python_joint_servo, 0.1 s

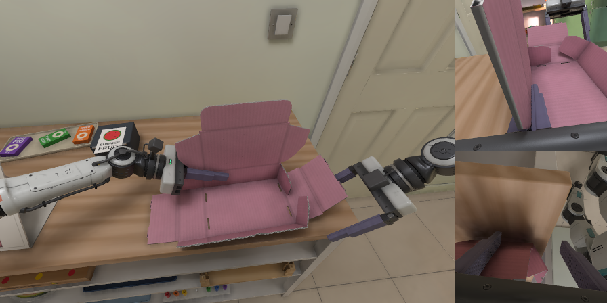R joints 64 63 -79 92 121 -69 -82, 427 -207 34, -13 67 -74, -99 -16 3, 110. L joints 52 51 -76 93 -43 32 -82, 509 56 53, 24 -90 -37, -97 -26 -1, 3. Torso joints 392. Base. Head 6 45. Camera 151 8 504, 71 7 -70, 10 -99 0
right.servo_j([1.118, 1.091, -1.381, 1.609, 2.114, -1.196, -1.425])
right.gripper.move(0.110)
left.servo_j([0.914, 0.883, -1.323, 1.618, -0.751, 0.561, -1.433])
left.gripper.move(0.003)
torso.move(0.392)
base.move(0.000, 0.000, 0.000)
head.move(0.100, 0.781)

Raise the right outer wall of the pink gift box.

right.servo_j([1.217, 1.116, -1.421, 1.869, 1.885, -1.112, -1.055])
left.servo_j([0.933, 0.885, -1.359, 1.646, -0.789, 0.504, -1.389])
left.gripper.move(0.000)
